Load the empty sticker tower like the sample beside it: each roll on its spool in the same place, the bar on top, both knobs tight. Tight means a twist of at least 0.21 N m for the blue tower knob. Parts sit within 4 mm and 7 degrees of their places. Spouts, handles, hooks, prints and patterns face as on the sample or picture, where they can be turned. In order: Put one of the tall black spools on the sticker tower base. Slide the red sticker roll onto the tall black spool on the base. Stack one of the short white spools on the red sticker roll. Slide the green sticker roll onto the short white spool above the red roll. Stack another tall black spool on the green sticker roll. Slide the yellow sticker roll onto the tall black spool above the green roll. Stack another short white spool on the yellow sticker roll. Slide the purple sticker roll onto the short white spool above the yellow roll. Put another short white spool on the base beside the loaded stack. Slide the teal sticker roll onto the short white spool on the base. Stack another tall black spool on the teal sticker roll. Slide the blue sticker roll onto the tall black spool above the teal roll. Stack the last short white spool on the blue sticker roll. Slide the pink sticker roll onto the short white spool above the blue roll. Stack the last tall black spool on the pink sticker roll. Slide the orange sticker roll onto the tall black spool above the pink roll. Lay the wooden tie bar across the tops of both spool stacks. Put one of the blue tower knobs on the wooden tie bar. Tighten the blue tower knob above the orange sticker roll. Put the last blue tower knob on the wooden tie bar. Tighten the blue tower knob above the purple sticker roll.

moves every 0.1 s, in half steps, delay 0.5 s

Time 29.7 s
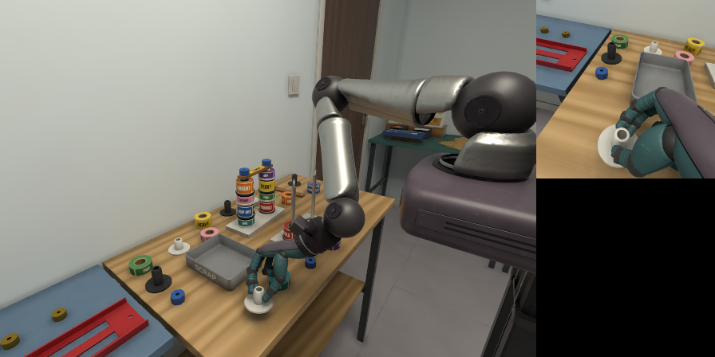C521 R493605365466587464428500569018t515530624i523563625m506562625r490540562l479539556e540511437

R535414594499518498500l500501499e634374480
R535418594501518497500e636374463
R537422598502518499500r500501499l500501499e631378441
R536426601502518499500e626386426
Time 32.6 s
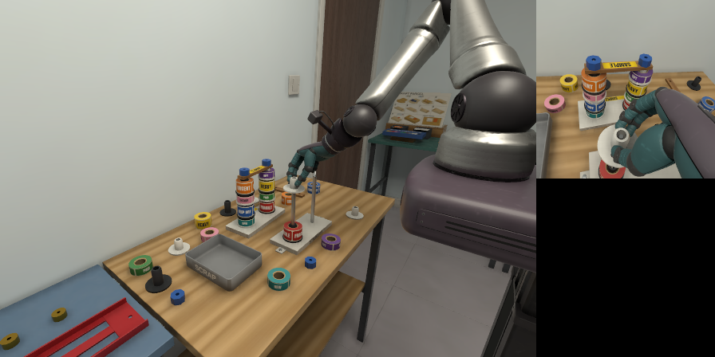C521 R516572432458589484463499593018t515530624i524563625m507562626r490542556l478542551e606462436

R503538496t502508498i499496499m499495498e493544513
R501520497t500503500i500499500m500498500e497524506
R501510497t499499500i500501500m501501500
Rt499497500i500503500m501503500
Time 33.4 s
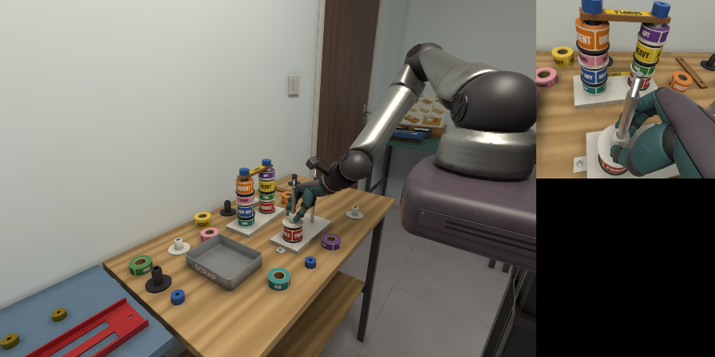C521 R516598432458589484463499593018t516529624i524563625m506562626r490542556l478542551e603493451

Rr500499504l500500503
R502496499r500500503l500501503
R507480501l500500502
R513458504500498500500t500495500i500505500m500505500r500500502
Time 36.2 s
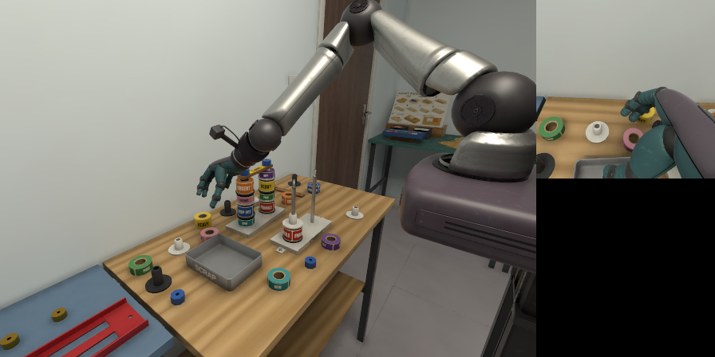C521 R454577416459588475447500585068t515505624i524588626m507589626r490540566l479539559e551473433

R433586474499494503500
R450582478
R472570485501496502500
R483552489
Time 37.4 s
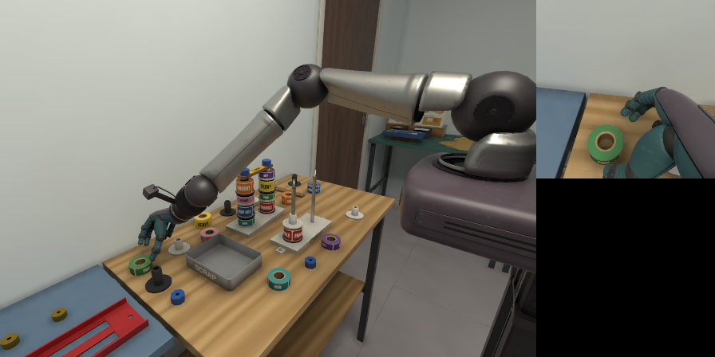C521 R417607403461587470439500579068t515505625i524588626m507589626r490540566l479539559e521506418

hold
R504494500498506501500e502506504
R507490496498514501500
R508490494498522501500
R509494491500528500500
R507500492500526500500
R506504495500520500500
R504502498500512500500
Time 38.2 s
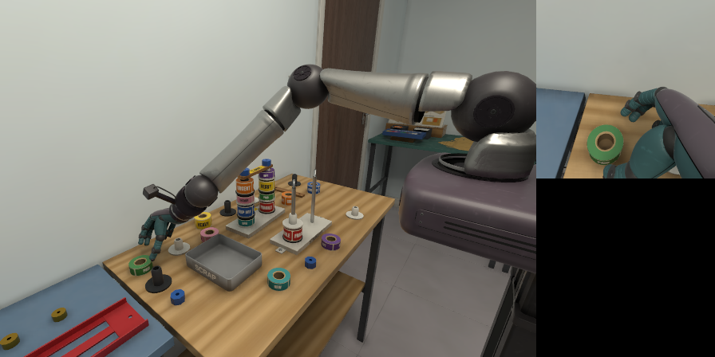C521 R418607403460587471441500581068t515505625i524588626m507589626r490540566l479539559e521507419

hold
hold
hold
R490512494
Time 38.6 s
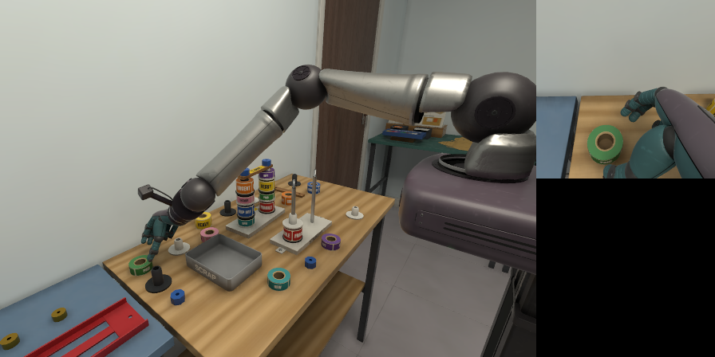C521 R419606402456587477454500589068t515505625i524588626m507589626r490540566l479539559e520507417

R476524488t500505500i500495500m499495500
R471540483
R476542488501500502500i500495500m500495500
R486536494t500504500i500495500m500494500
R495526498t500504500i500495500m500494499
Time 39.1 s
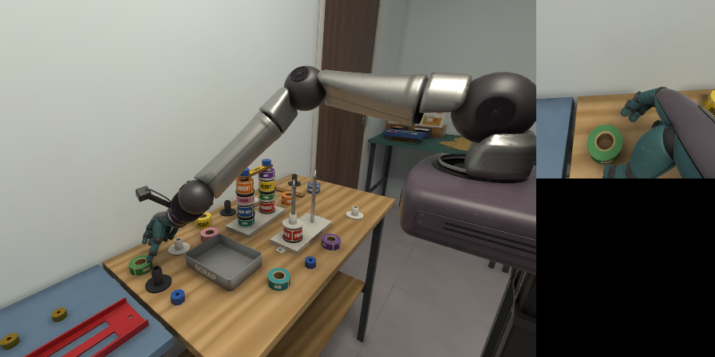C521 R419607402455587478457500590068t515505625i524588626m507589626r490540566l479539559e519507416

Rt500504500i500495500m500494499
R502504499t499499500i500495500m500498500
Rt500502500i499499500m500499500
Rt500509499i499498499m500497499r500500498l500500499
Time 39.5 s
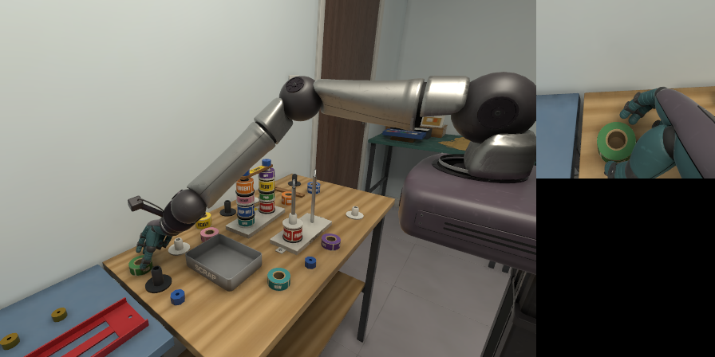C521 R414613400455587478457500590059t515510625i524583626m506584626r490540566l479539559e516514411

Rt501516498i499496499m500494498r500500497l501500497
R504496500i500494499
R508478503t500515498i500492499m500492498r500500497l501501497
R516456505r500500497
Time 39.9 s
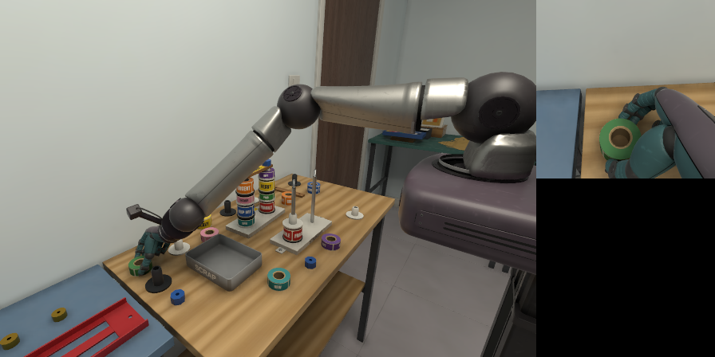C521 R413616400455586479457500590052t515511625i524578626m506578625r490540566l479539559e515517410

R535432511l500500498e525442539
R560422516m500492499r500500497l500500498
R584418526500502500500
R602420531t501515498r500501497l500501498
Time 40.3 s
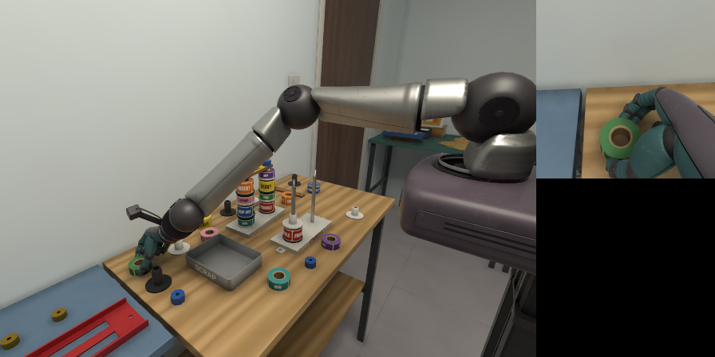C521 R413616400455587479457500590049t516514624i524578625m506578625r490540563l479539557e515517410

R612424534499502498500
R617428534
R618432536r499501499l500501499e586418552
R618434536500502500500
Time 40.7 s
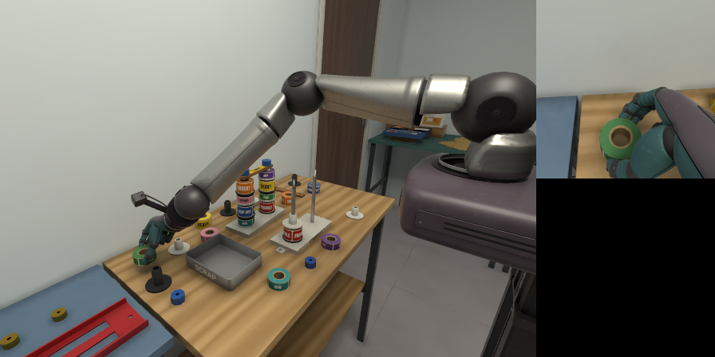C521 R418607401454586479457499590049t515514624i524578625m506578625r491540560l479540554e519508415

R620434535
R620434535t502515498r500501499l500501499
R620434535e603418521
R620434535499502498500e608418512
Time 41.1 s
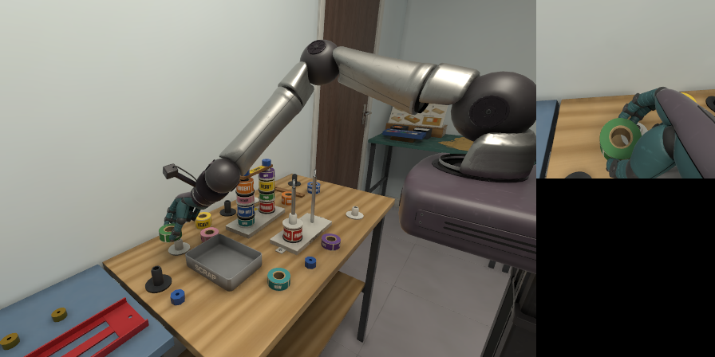C521 R436594407454587479458500591049t515514624i524578625m506578625r491541557l479541552e531491426

R620436537e614420502
R620438537e616420489
R620442537e622422479
R622444536e626426469
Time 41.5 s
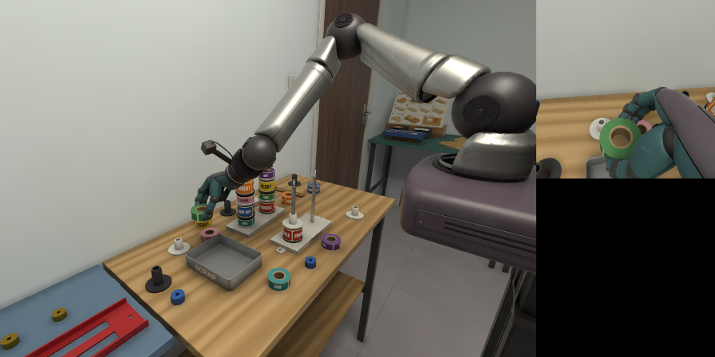C521 R456582413454586480459499591049t515514624i524578625m506578625r490542557l478542551e547477433

R625452537499502498500e626434461
R625460537
R620474535
R606488531
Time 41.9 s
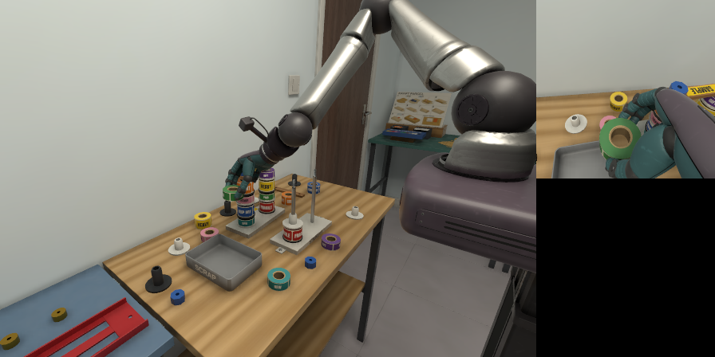C521 R477571420454587480460500592049t516514624i524578625m506577625r490542556l478542551e567463434

R584498524500500500500
R560502516
R534502509
R515502503
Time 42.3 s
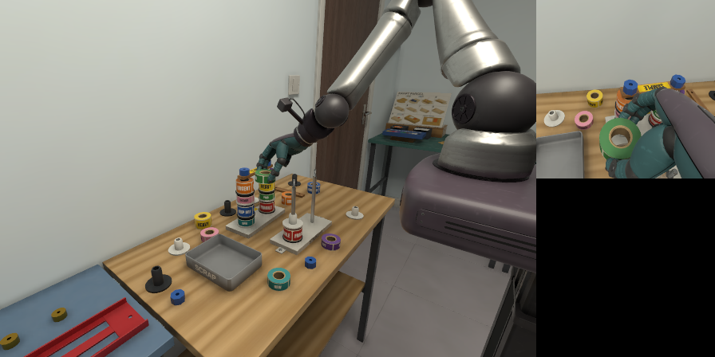C521 R499562426455587481461500592049t516514624i524578625m506577625r490542556l478542551e589451428

hold
hold
hold
hold
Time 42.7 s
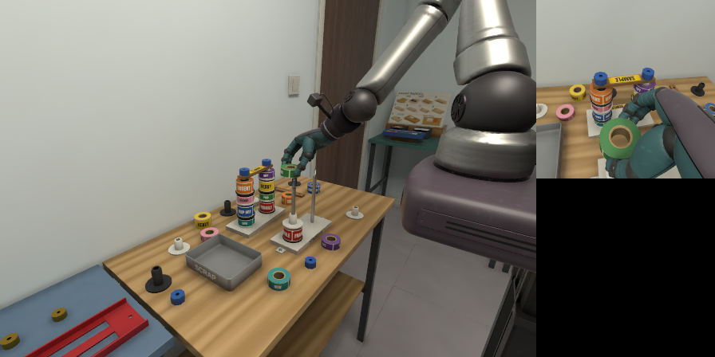C521 R514561431455587481461500592049t516514624i524578625m506577625r490542556l478542551e605448423

hold
hold
R499500498
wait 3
R503518501504496498500
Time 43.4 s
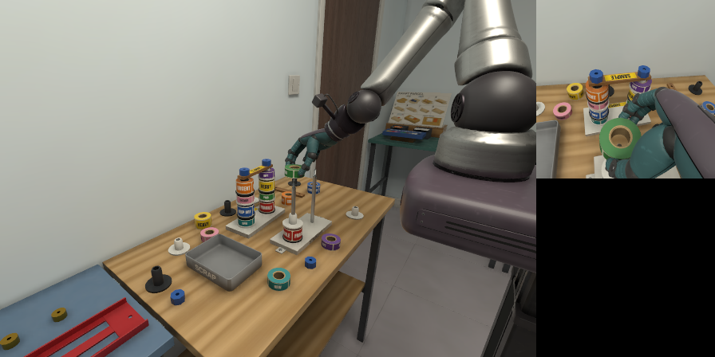C521 R516561432455587481461500592049t516514624i524578625m506577625r490542556l478542551e607449423

R502538504508492498500t500515498r500501500
R502564504
R501580502e496596583
R502592499e494610584
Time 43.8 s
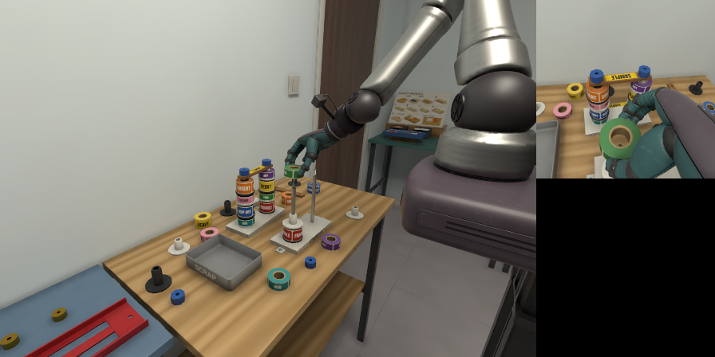C521 R516561432455587481461500592049t516514624i524578625m506577625r490542556l478542551e607449424

R501596497e493616578
R502596499e492614567
R502594499e493610556
R502584499e493598542
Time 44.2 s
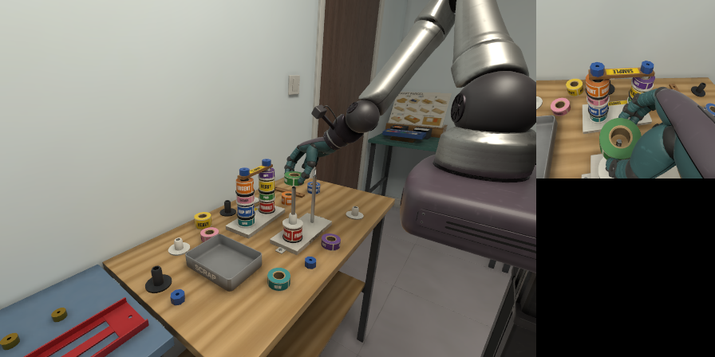C521 R516569432456588482458498591049t516514624i524578625m506577625r490543556l478542551e606455430

R503570496e493580531
R503550496e497558520
R501534497t500511499i499494500m500494499e498538513
R502518499t500504500i500498500m500498500e498522505
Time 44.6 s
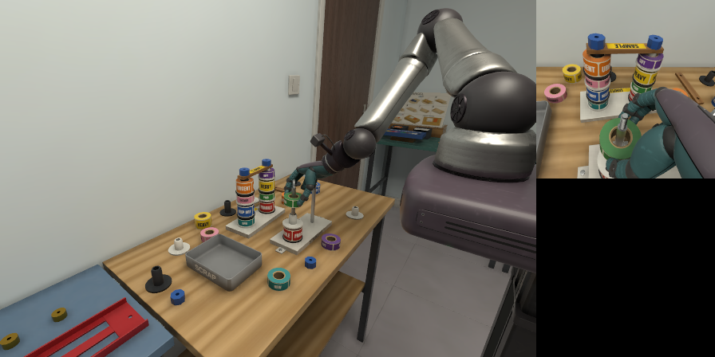C521 R516586433456588482458498591049t516514624i524578625m506577625r490543556l478542551e605475444

R502508499t500499500i500501500m500501500e499510503
R502502499t500497500i500503500m500503500e501504502
Rt500495500i500505500m500505500e498500501
Rt500491500i500510500m500510500r500498503l501498503
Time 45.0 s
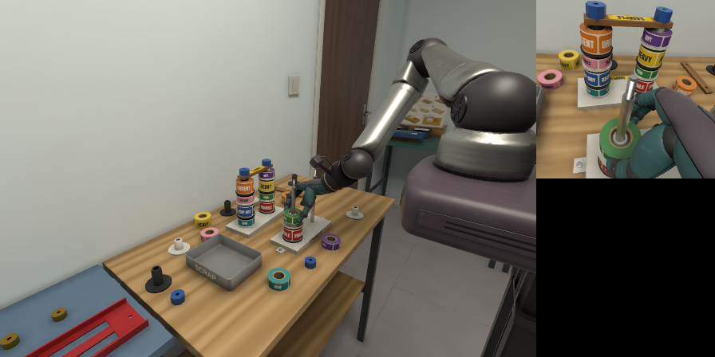C521 R516598432456588482458497591049t516514624i524578625m506577625r490543556l478542551e604490450

Rt500495500i500507500r500497504l501497504
Rm500505500r500498506l500499503
Rl500499502
Rt499500500l500500502
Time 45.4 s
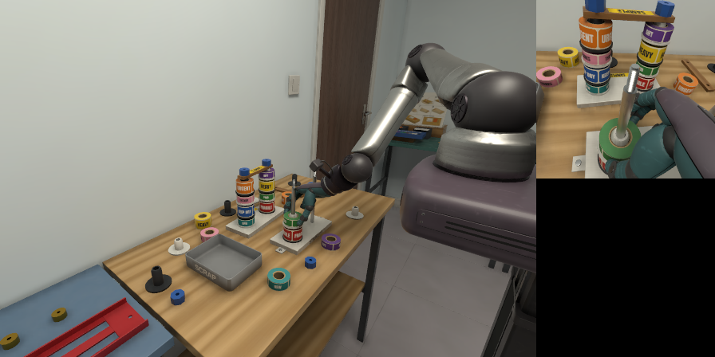C521 R516600432456588482458497591054t516511624i524580625m506580626r490543556l478542551e604493451

Rr500500502
R501498497r500500502l500500502
Rr500500502
Rr500500502l500500502
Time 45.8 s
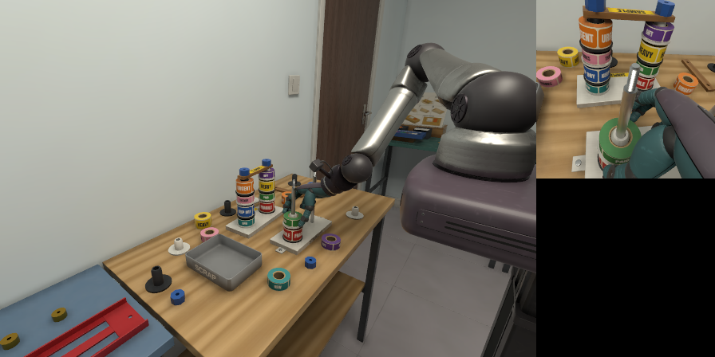C521 R516600432456588482458497591068t516505624i524588625m506589626r490540561l478540555e604493451

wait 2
R501480497l501500501
R501458497
R501428497e507422474
R498408496t500506500i499494500m500494500l500499501e509398461
R489392492t500512500i499488500m500488500e499378446
R477386485498498501500t500512500i500488500m500488500e486370433
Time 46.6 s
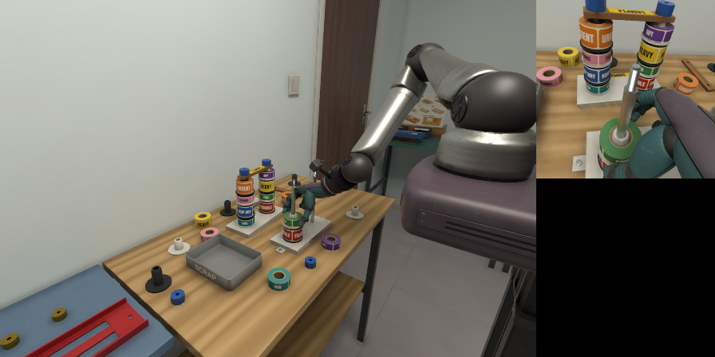C521 R516600432456588482458497591068t515505624i524588625m506589626r490540566l478540558e603493451

R457396473t500501500i500499500m500499500e461380433
R435412462t500504500i500498500m500498499l500500499e437404440
R413444450t500503500i500497500m500496500e409446464
R401476443498500501500i500495500e392484486
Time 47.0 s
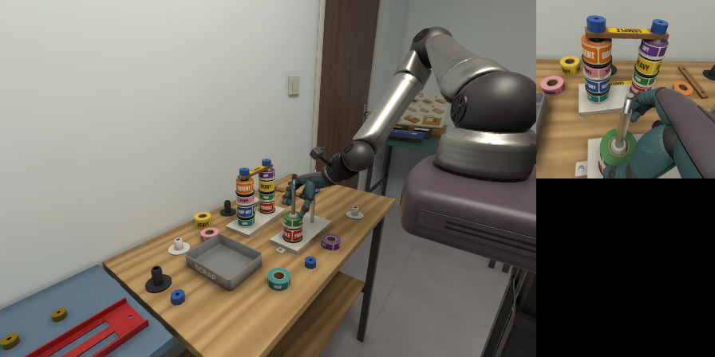C521 R516589432456588482458497591066t515506624i524586625m506587626r490540566l479539559e604481447

R395506442i500499500m500499500e380520508
R395524442t501508499i500496499m500497499r500500499e376544517
R397536441t500502500i500498500r499500500e376558517
R400542442t500506499i500496499m500495499r500500499l501501499e377564510
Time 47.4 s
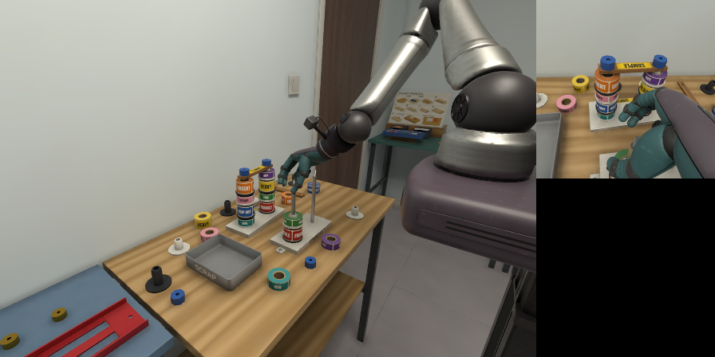C521 R510571429456588481457498590049t515515625i524578626m506579626r490540566l479539560e599461436

R402546441t500498500i500502500m500501500r500500501l500500501e381566501
R403546442498500501500l500500501e387566491
R401546443l500500501e392566484
R401544443e397566475
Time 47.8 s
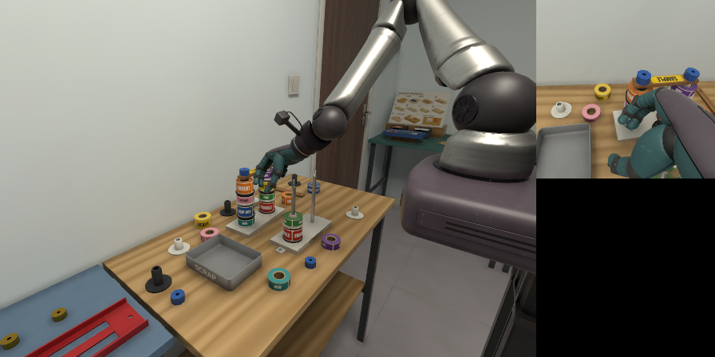C521 R491570419456588480457499590039t515520624i524573625m506574625r490540566l478539559e579461436

R401546443e400568468
R403548442e406568463
R404552446
R407554447498500501500
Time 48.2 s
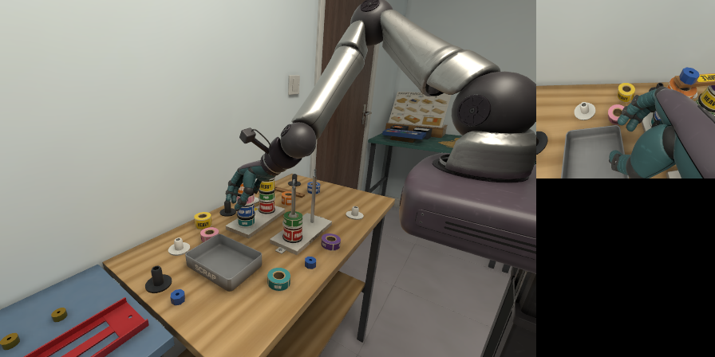C521 R473578408456587480457499590036t515522624i524573625m506572625r490540566l478539560e557472436

R417556453
R430554460
R450548474
R468538483
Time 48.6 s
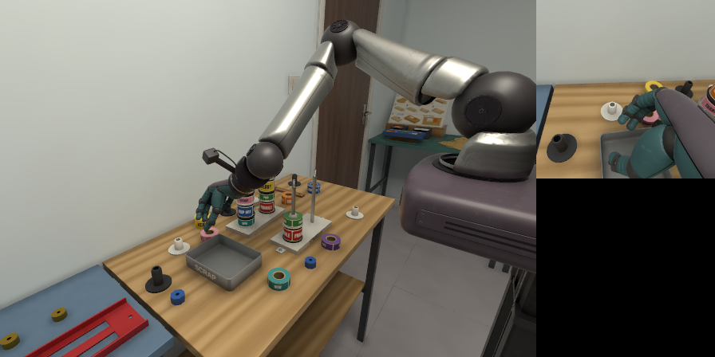C521 R455586398456587479457500590038t515521624i524574625m506573625r490540566l479539560e540484431

R485522492
hold
hold
hold
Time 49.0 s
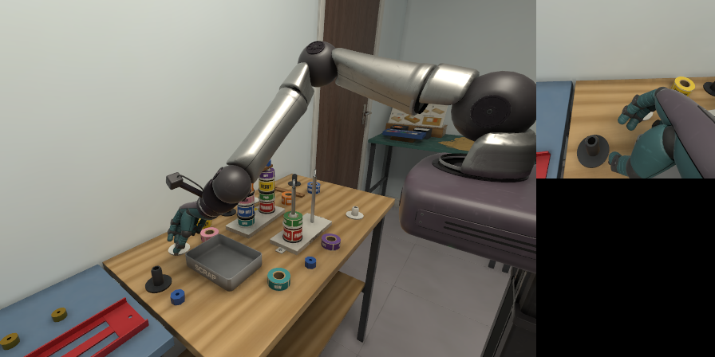C521 R440596390456587479457500590038t515521624i524574625m506573625r490540566l479539560e526496423

hold
hold
R504498503
hold
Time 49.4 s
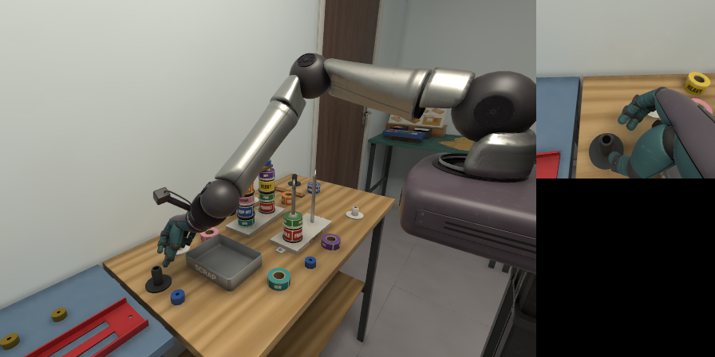C521 R435601387456587479457500590038t515521624i524574625m506573625r490540566l479539560e523501419

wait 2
R491516496
R479536490499500503500t500505500i500496500m500496500e485544488
R473554487
R476556488i500496500m500496500
R486544494t500503500i500496500m500496500
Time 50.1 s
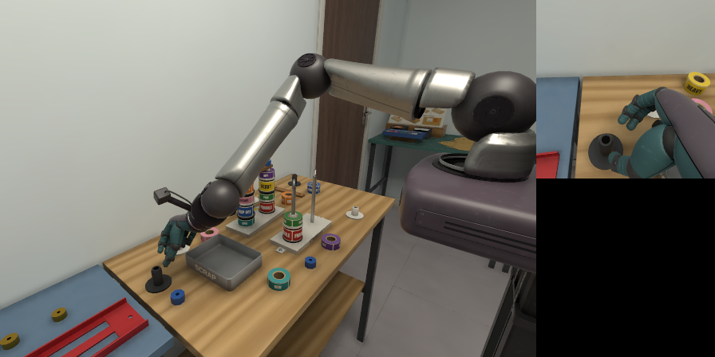C521 R435602388456587479457500590038t515521624i524574625m506573625r490540566l479539560e523501419

R494530497t500503500i500496500m500496500
R500514500i500496500m500496500
Rt500503500i500496500m500496500
Rt500503500i500496500m500496500
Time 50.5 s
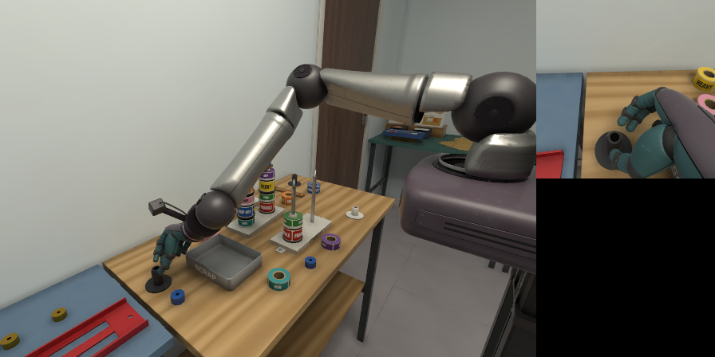C521 R431608386455587478457500590030t515525624i524570625m506570625r490540566l479539560e521507418

Rt499503500i500496500m500496500
Rt500501500i499500500m499500500
Rt500506498i499499499m500499499r500500498l500500499
Rt501512497i499496499m500497498r500500497l501500497
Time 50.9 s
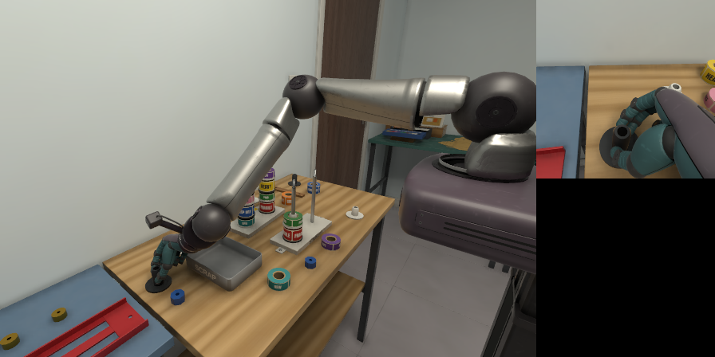C521 R430614386455587478457500590022t516528624i524565625m506565625r490540566l479539560e518512415

Rt501512497i500495499m500495498r500500497
Ri500494498m500494498r500500497l501501497
Rt500511497i499493498r500500497
Rm500494498r500500497l500500498
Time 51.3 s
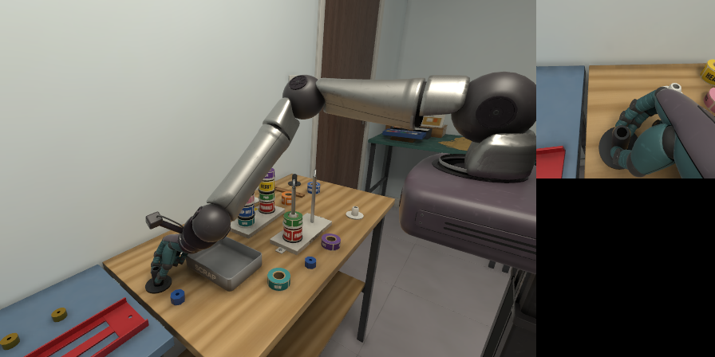C521 R430614385455587478457500590020t515528625i523564625m506563625r490540566l479539560e518512415

Rr500500497l500500498
hold
R503494501r500501497l500501498
R505478502500502500500
R512458505500506500500
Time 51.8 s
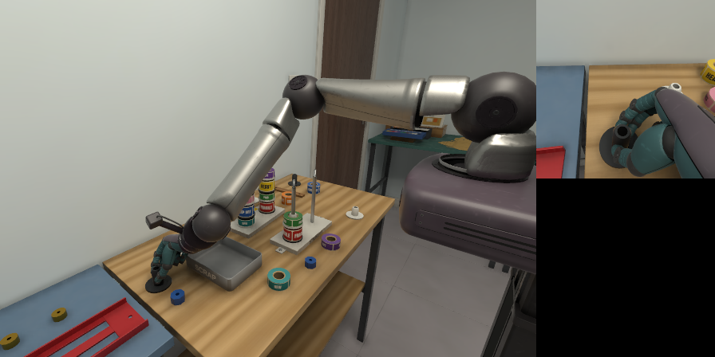C521 R430614385455587478457500590017t515530624i524563625m506563625r490540561l479540556e518512415

R530438514500510500500t501512497r500501499l500501498
R549424524500514500500e527444531
R569420534500516500500
R582418541502516499500r499501499
R591422545501518497500
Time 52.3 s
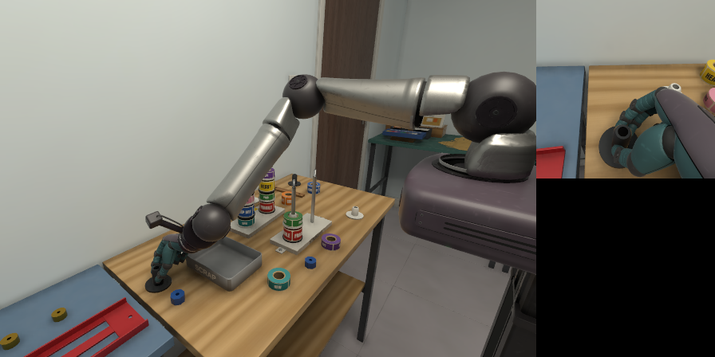C521 R430613386455587479457500590017t515530624i523563625m506563625r490541558l479541553e519512415

R595426548501518497500
R597430549499518498500
R598432550499518498500e569434534
R601432551499518498500e577432532
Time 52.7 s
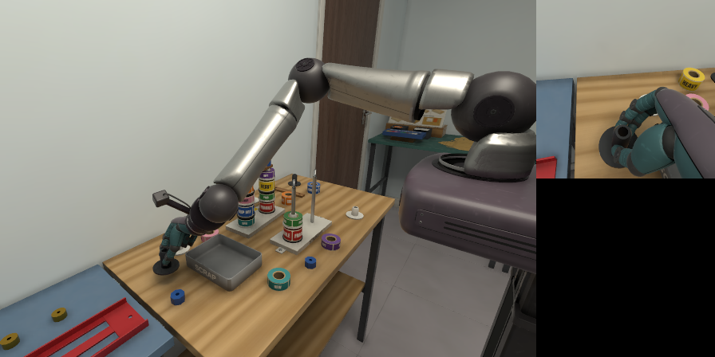C521 R437601389453587482464500593017t515530624i523563625m506563625r490542557l478542551e523502420

R601434551501520497500e579432527
R600432549501518497500e582428518
R598434550501520497500
R598436550499518498500
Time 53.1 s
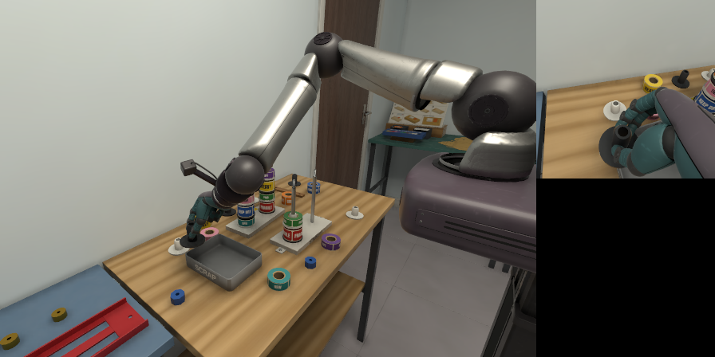C521 R453588397452587487474500597017t515530624i523563625m506563625r490542556l478542551e533488427

R601438551500518500500
R604442552500518500500e603430494
R604446552501518497500e606432488
R606454553501520497500e607438480
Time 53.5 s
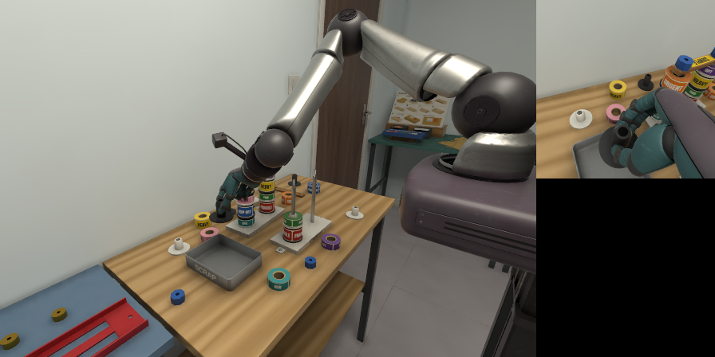C521 R470576407452588493486500599017t515530624i523563625m506563625r490542556l478542551e547476432

R607460555501518497500e608442473
R601474551499518498500
R591486545499514498500
R570498536499512498500
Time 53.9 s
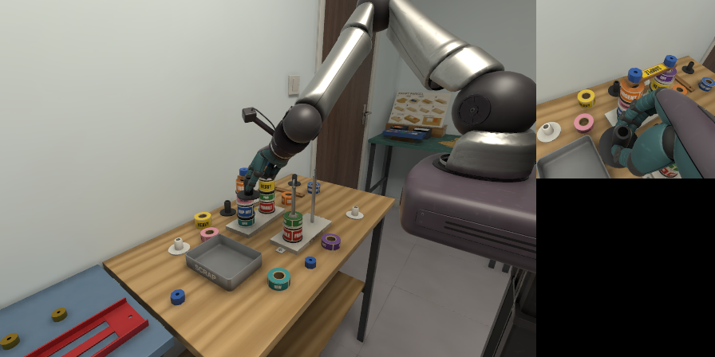C521 R487565416452588498497500600017t515530624i523563625m506563625r490542556l478542551e564462432

R552502527500508500500
R531502516500506500500
hold
R504500500
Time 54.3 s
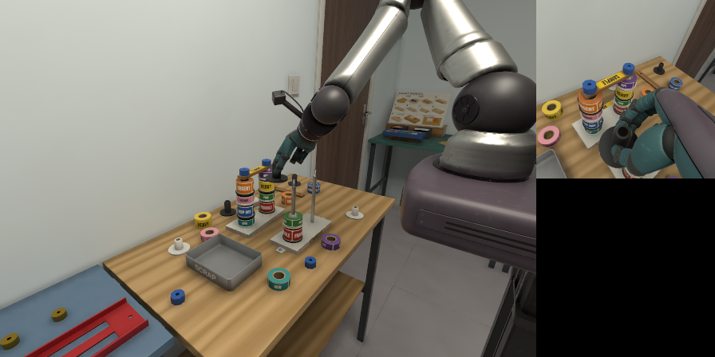C521 R506558426453588504508500600017t515530624i523563625m506563625r490542556l478542551e583452428

hold
hold
hold
hold
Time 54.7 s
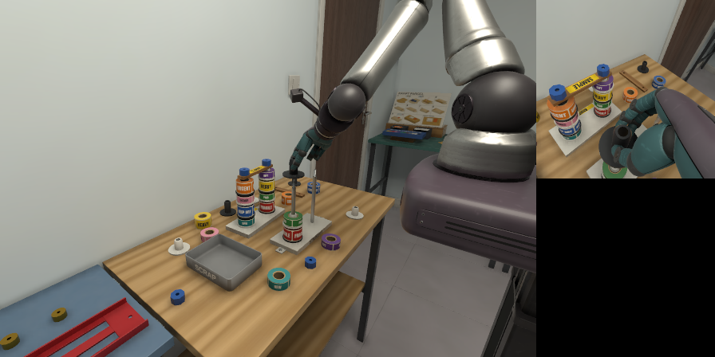C521 R516558431454589506514500599017t515530624i523563625m506563625r490542556l478542551e591449426

R501500497
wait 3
R502506499
R502512499501500502500
R502526499
